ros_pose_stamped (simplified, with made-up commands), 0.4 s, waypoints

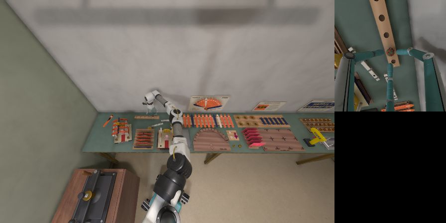R 556 -636 81, 1 -2 -100, -24 -97 2, 38, tips 0 -25 199, 22 13 200, -22 13 200. Base. Head -59 53. Camera 20 -77 1150, 30 -51 -80, -86 -51 0
pose: {position: {x: 0.5558, y: -0.6360, z: 0.0814}, orientation: {x: 0.993, y: -0.121, z: 0.005, w: 0.009}}
gripper: {position: 0.0380}
thumb: {thumb_x: 0.0000, thumb_y: -0.0248, thumb_z: 0.1992}
index: {index_x: 0.0222, index_y: 0.0125, index_z: 0.1996}
middle: {middle_x: -0.0224, middle_y: 0.0131, middle_z: 0.1996}
base: {forward: 0.0000, left: 0.0000, turn_left: 0.000}
head: {pan: -1.035, tilt: 0.926}

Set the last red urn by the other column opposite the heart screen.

pose: {position: {x: 0.5564, y: -0.6375, z: 0.0626}, orientation: {x: 0.992, y: -0.124, z: 0.007, w: 0.011}}
gripper: {position: 0.0382}
thumb: {thumb_x: 0.0000, thumb_y: -0.0250, thumb_z: 0.1992}
index: {index_x: 0.0227, index_y: 0.0130, index_z: 0.1993}
middle: {middle_x: -0.0224, middle_y: 0.0129, middle_z: 0.1994}
base: {forward: -0.0001, left: 0.0000, turn_left: 0.000}
head: {pan: -1.033, tilt: 0.925}
